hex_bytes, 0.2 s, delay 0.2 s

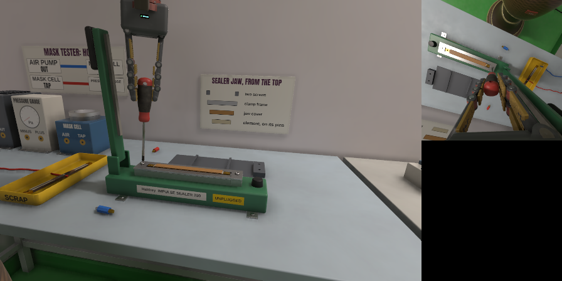R -151 45 532, -7 100 2, -97 -6 -24, 31. Base. Camera 296, 1 29 96, 100 -3 0

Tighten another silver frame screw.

7F180B8028027FE248FFF800800800
